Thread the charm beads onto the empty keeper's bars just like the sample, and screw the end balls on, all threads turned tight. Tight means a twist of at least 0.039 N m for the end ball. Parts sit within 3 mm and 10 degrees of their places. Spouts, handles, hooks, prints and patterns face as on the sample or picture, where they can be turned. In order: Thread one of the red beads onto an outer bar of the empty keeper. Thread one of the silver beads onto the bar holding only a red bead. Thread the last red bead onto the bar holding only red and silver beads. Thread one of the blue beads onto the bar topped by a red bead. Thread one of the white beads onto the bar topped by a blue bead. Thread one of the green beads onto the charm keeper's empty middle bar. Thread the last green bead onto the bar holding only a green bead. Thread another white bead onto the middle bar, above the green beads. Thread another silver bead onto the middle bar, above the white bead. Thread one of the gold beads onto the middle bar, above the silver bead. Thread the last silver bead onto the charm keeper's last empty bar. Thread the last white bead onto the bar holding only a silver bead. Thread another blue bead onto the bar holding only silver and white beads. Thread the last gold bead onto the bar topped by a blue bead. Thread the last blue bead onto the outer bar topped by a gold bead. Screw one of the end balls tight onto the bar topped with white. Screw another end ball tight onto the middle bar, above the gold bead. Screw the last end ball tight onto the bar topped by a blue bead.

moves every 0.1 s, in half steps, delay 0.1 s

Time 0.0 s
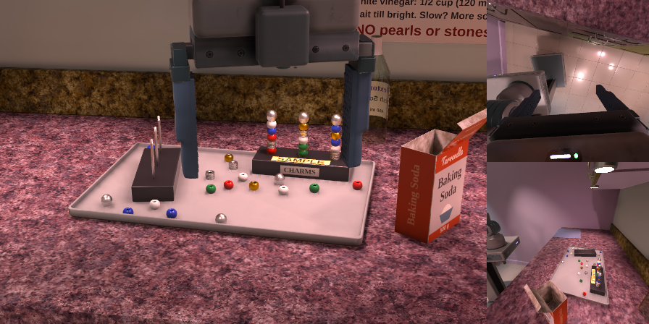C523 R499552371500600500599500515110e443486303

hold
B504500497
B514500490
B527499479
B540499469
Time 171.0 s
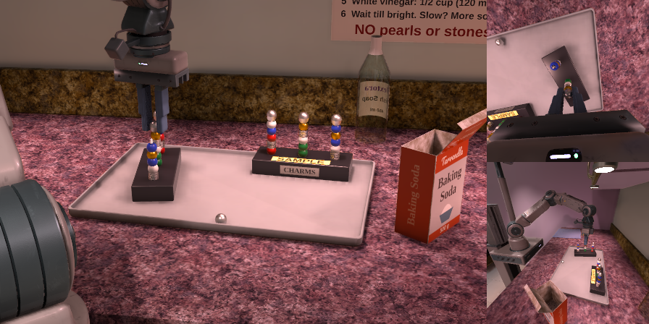C523 R456600523500600500407500536016e405523455

hold
R502500499
R502498499
R500486500
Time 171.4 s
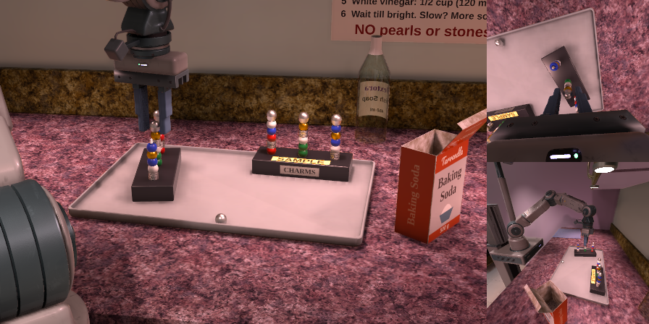C523 R456601523500600500407500537028e405523455

R502472499
R507464491500498500500
R514464480500488500500
R525482464500460500500
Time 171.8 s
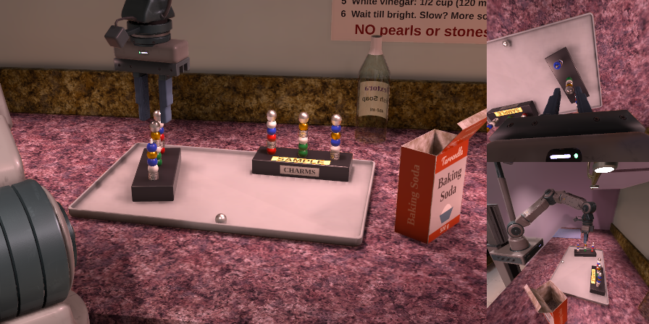C523 R457595522500600500406500535028e405521453

R535502449500430500500e519462473
R536514448500412500500e526460473
R532516455500406500500e533460473
R527514463500402500500e537462476
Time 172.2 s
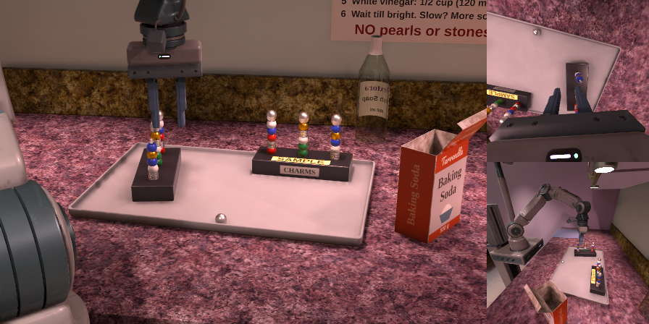C523 R464595512500600500402500483028e409513448

R523514465500400500500
R523514468500400500500
R521514469500402500500
R520514472500402500500
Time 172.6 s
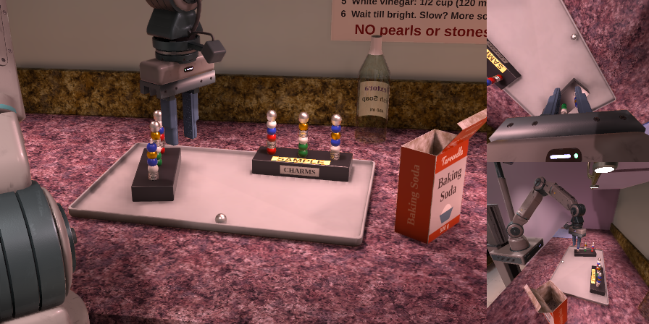C523 R469598505500600500439500420028e418505442

R520514472498402501500
R522514470498402501500
R521516469500402500500
R521518469500402500500e534484482
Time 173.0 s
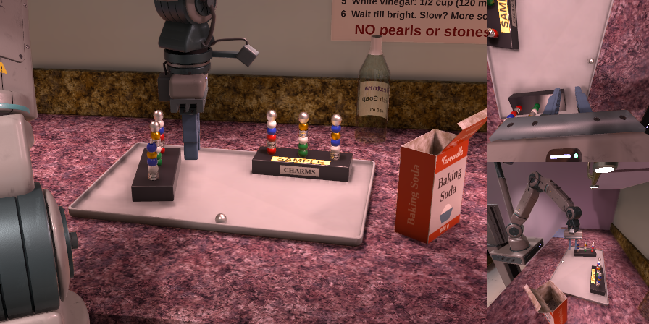C523 R474602498500600500509500400028e427499437

R521518469500402500500e533488485
R523522468500400500500e537488485
R525526464500402500500e540490485
R529532459500406500500e540492490
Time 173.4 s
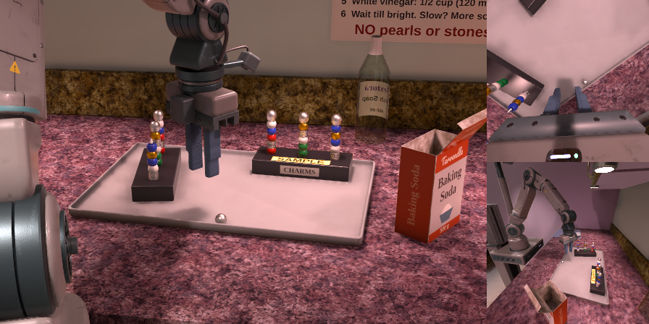C523 R479606491500600500574500433028e435496434

R531538458500416500500
R523536468500446500500
R512530481500476500500
R503518493500492500500
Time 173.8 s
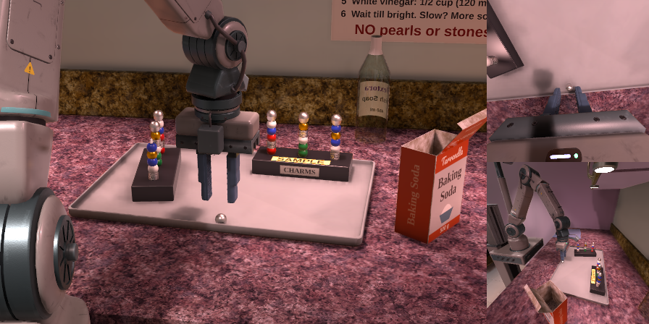C523 R484614484500600500597500477028e443495432

hold
hold
hold
R502514499
R501528497
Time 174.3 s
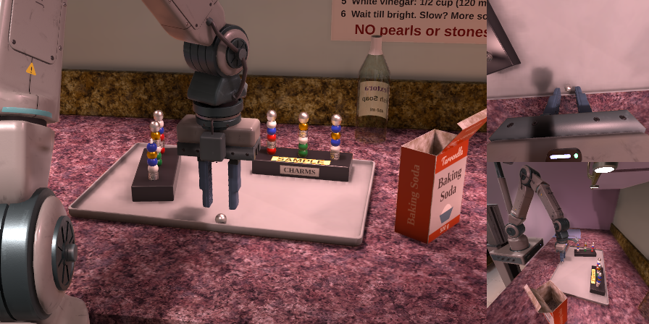C523 R484615483500600500598500479028e444496433

R502530499
R500522500
R500516500
R499510498500500500484
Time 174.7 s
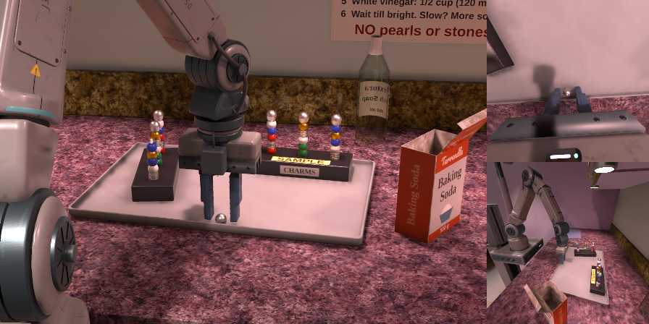C523 R485621483500600500598500478028e446498436

hold
hold
hold
R500498500500500500494
R500486500
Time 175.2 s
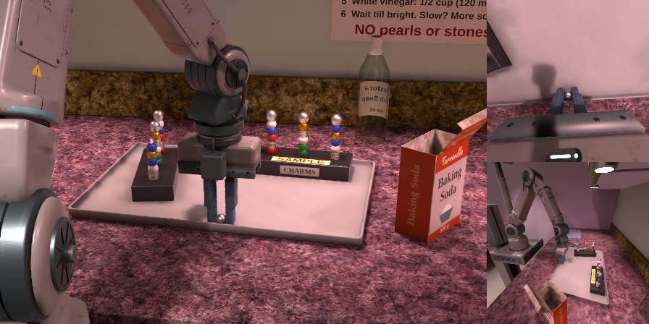C523 R484622483500600500598500479017e446498437

R498468504500494500500
R487448513498468501500
R475436524498438501500
R469442530500414500500
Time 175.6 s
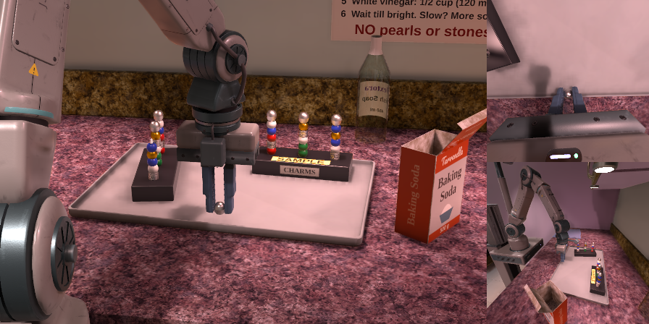C523 R483616484500600500599500489017e445496433

R468456528500402500500
R470466527500398500500
R472472526500398500500
R472474526500396500500e500498493
